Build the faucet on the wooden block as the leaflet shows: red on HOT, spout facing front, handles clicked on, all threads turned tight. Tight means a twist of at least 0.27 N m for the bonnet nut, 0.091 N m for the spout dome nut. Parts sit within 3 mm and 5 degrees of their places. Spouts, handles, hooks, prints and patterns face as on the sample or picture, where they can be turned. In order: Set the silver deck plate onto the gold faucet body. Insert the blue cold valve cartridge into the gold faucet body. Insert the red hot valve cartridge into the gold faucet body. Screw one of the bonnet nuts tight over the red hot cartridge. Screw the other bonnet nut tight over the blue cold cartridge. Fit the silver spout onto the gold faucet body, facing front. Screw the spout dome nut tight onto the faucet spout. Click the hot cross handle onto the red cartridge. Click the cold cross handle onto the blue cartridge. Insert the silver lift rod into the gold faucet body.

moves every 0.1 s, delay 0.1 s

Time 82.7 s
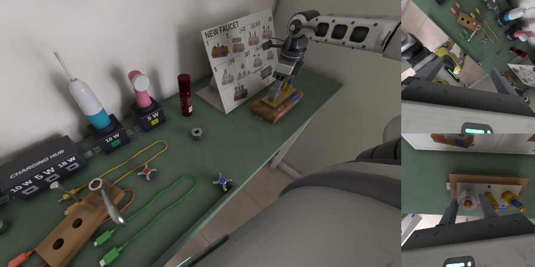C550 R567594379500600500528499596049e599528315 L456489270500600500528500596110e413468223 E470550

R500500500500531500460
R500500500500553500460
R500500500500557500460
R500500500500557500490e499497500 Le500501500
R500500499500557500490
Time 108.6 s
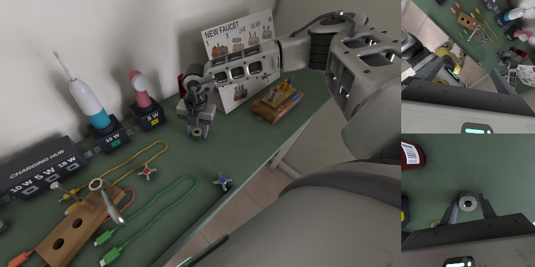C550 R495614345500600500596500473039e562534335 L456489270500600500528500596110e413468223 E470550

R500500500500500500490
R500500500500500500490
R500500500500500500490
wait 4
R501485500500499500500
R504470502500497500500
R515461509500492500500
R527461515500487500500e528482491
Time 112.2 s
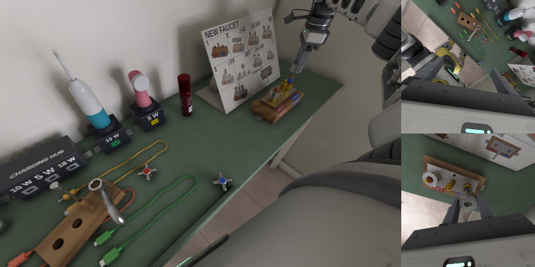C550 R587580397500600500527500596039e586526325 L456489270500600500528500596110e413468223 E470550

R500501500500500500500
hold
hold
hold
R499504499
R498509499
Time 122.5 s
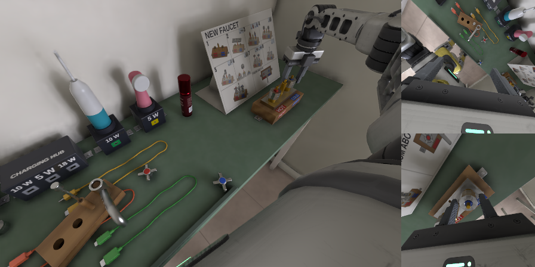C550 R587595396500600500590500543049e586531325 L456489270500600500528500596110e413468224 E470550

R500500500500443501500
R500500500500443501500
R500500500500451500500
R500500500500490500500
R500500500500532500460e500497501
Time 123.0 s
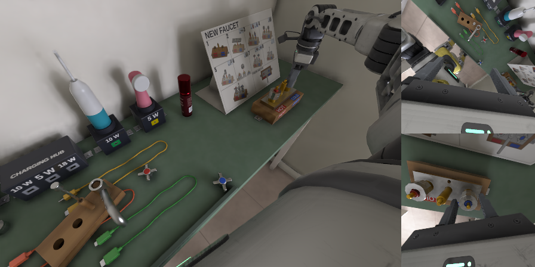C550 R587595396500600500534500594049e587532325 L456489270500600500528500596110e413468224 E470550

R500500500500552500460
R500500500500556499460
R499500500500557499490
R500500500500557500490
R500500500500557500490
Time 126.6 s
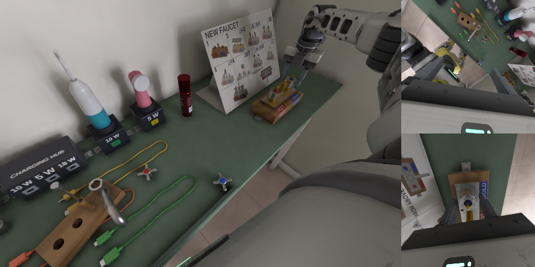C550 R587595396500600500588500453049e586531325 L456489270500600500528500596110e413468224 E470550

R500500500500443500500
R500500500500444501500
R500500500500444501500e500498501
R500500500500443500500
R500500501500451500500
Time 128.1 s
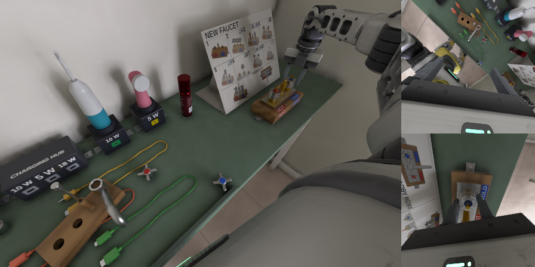C550 R587595397500600500568500426039e586530325 L456489270500600500528500596110e412468224 E470550

R500500500499557499500
R499500500499557499500
R499500500499557499500
R499500500499557500500
R499500500499556500500
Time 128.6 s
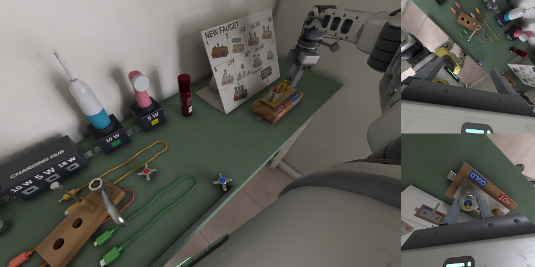C550 R587595397500600500480500402039e587530325 L456489270500600500528500596110e412468224 E470550

R499500500499556500500
R499500500499557500500
R499500500499553500500e498496501 Le500501500
R499500500499533500500
R499500500499513500500
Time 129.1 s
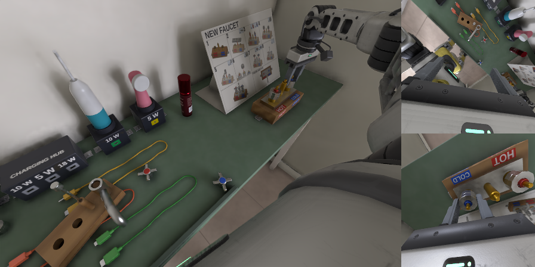C550 R587595397500600500407500464039e586529325 L456489270500600500528500596110e413468224 E470550

hold
hold
R500500500500476501510
R499500500500453501500
R501500499500444500500
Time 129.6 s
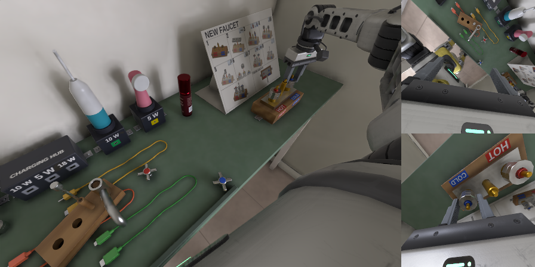C550 R587595397500600500416500446049e586530325 L456489270500600500528500596110e413468224 E470550

R501500499500443500500
R501500500500443500500
R500500500500443500500
R499500500500443500500
R500501500500444500500
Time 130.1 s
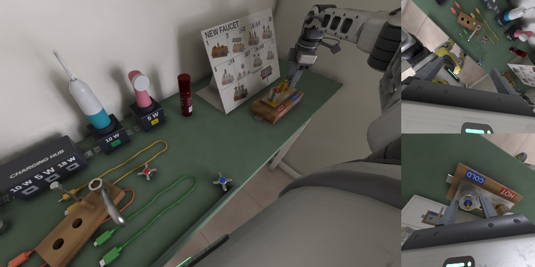C550 R587595396500600500504500400049e586530325 L456489270500600500528500596110e413468224 E470550

R500500500500444500500
R500500500500443500500
R500500500500443500500
R500500500500443501500
R500500500500444501500e500498501
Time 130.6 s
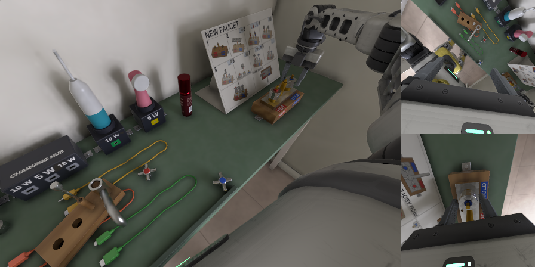C550 R587595396500600500593500463049e587531325 L456489270500600500528500596110e413468224 E470550

R500500500500444500500
R500500500500443500500
R500500500500451500500
R501500500500490500500
R500500500500531500460
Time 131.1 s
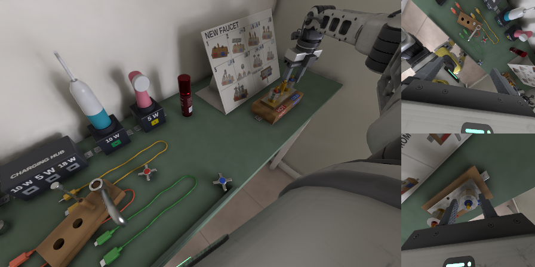C550 R587595396500600500593500537049e586531325 L456489270500600500528500596110e412468224 E470550

R500500500500552500460
R499500500500557500462
R500500500500557500500
R500500500500557500500
R500500500500557499500e500497501
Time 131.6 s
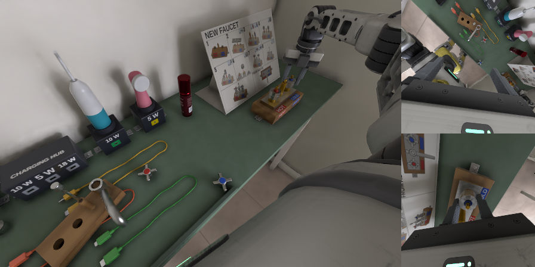C550 R587595396500600500587500451038e586532325 L456489270500600500528500596110e412468224 E470550

R500500500500557499500
R500500500500556499500
R500500500500556499500
R500500500499557499500
R500500500499557500500
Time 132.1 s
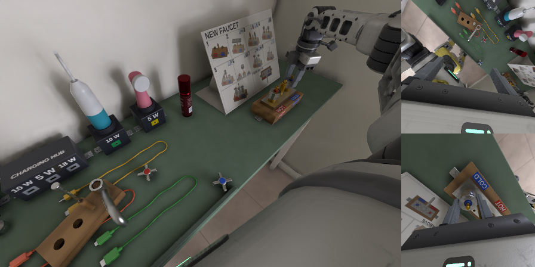C550 R587596397500600500501500400038e587531325 L456490270500600500528500596110e412468224 E470550

R500500500499557500500
R500500499499557500500
R500500499499556500500e498496501 Le500501500
R500500499499553500500
R500500499499534500500
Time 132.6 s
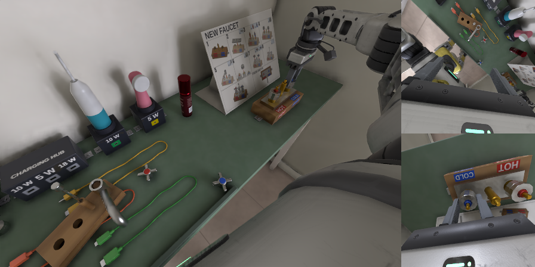C550 R587596397500600500415500448038e586530325 L456489270500600500528500596110e412468224 E470550

hold
hold
hold
R500500499500479500510
R500500499500457500500
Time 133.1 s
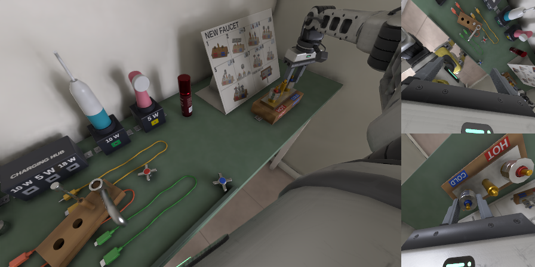C550 R587596396500600500410500456048e586530325 L456489270500600500528500596110e412468224 E470550

R500500500500447500500
R500500500499446500500
R499500500499446500500
R500500500500447500500
R500500500500447501500
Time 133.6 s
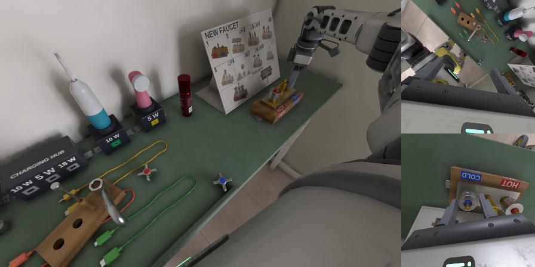C550 R587596396500600499477500403048e586531325 L456489270500600500528500596110e412468224 E470550

R500500500500447501500
R500500501500447500500
R500500500500447500500
R500500500500446500500
R500500500500446501500
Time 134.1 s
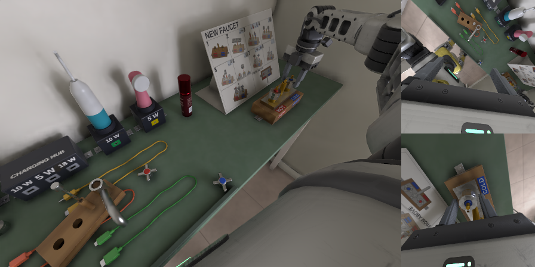C550 R587596396500600499568499427048e586531325 L456489270500600500528500596110e412468224 E470550

R500500500500447501500
R500500500500447500500e501497500
R500500500500447500500
R500499500500447501500
R500500500500447501500
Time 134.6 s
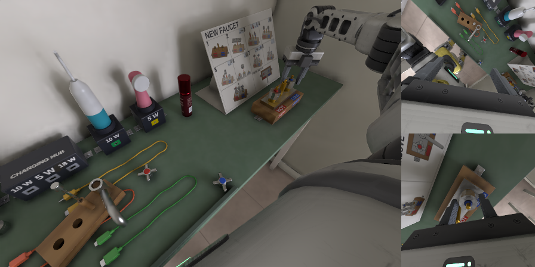C550 R587595396500600499597500526048e586531325 L456489270500600500528500596110e412468224 E470550

R501500500500446500500
R501500500500446500500
R500500500500447501500
R500500500500447501500
R500500500500447500500
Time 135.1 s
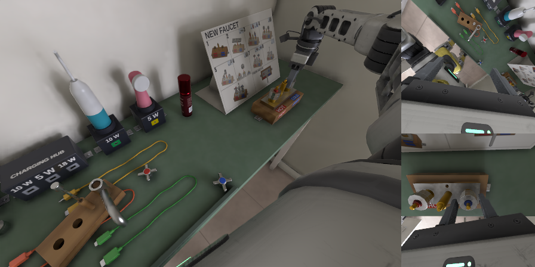C550 R587596396500600499541501591048e586532325 L456489270500600500528500596110e412468224 E470550

R500500500500447500500
R500500500500447500500
R500500500500446501500
R500500500500446501500
R500500500500447500500e501497500
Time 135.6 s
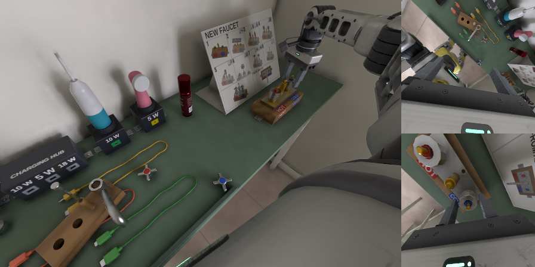C550 R587595396500600499447500585048e586532325 L456489270500600500528500596110e412468224 E470550

R500500500500454500500
R500500500500489500500
R499501500500527500460
R500500500500547500460
R500500500500551500462
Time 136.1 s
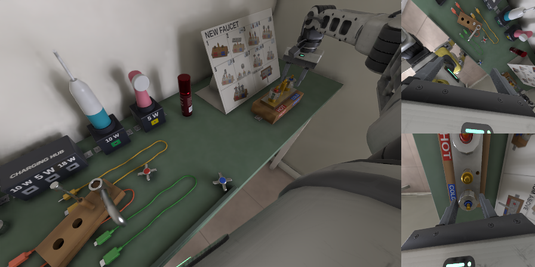C550 R587595396500600500431500573038e586531325 L456489270500600500528500596110e412468224 E470550

R500500500500551500500
R500500500500551500500
R500500500500551499500
R500500500500550499500
R500500500500550500500
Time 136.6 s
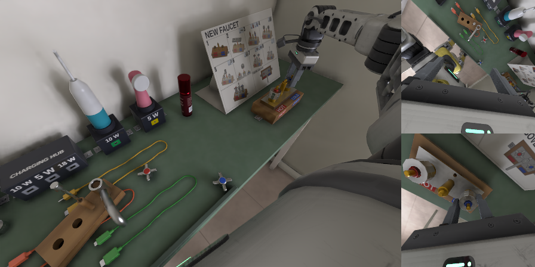C550 R587595397500600500518500598038e586532325 L456489270500600500528500596110e412468224 E470550

R500500500500551500500e500497501
R500500499500551500500
R500500499500550500500
R500500499500550499500
R500500499500551499500
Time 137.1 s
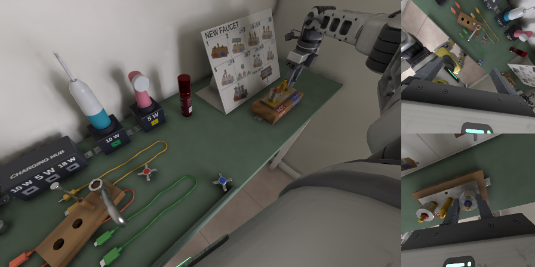C550 R587596397500600500593500536038e587531325 L456489270500600500528500596110e412468224 E470550

R500500499499551499500
R500500499499547500500
R500500499500530500500
hold
hold
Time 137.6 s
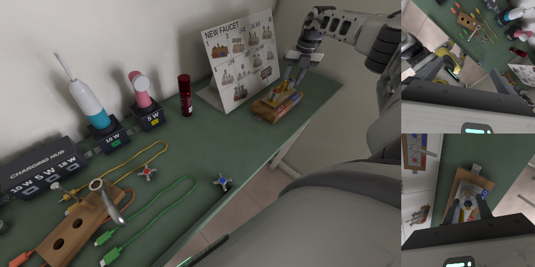C550 R587596397500600500596500473038e586531325 L456489270500600500528500596110e412468224 E470550

hold
R499500499500521500500
R499500499500541500500
R499500499500550499500
R499500499499551499500e499497502
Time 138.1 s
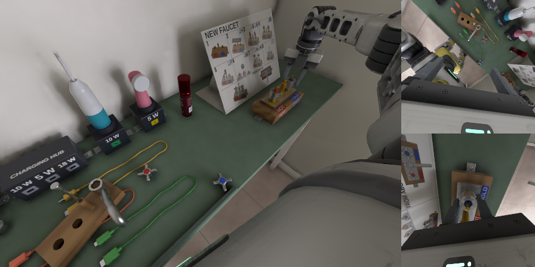C550 R587596397500600500573500431038e587531325 L456489270500600500528500596110e412468224 E470550

R499500499499551500500
R499500499499550500500
R499500499499550500500
R499500499499551500500
R499500500499551500500
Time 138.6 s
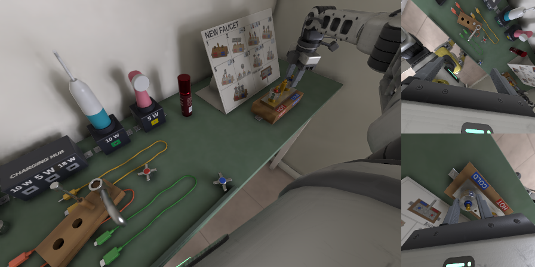C550 R587596397500600500489500401038e587531325 L456489270500600500528500596110e412468224 E470550

R498500500499550500500
R500500500500485500500
hold
hold
hold
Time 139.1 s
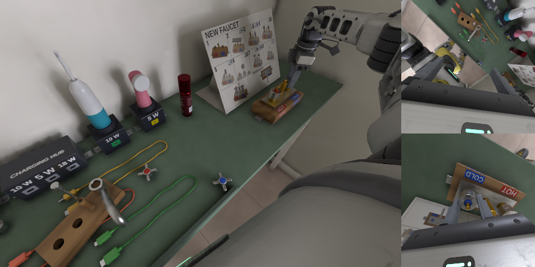C550 R587596397500600500484500401039e587531325 L456489270500600500528500596110e413468224 E470550

hold
R501500500500506500500
R501500500500513500500
R501500500500512500500
hold
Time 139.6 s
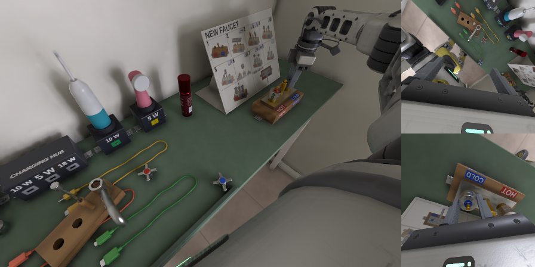C550 R587596397500600500475500403038e587531325 L456489270500600500528500596110e412468224 E470550

hold
R500500500500503500511
hold
hold
hold
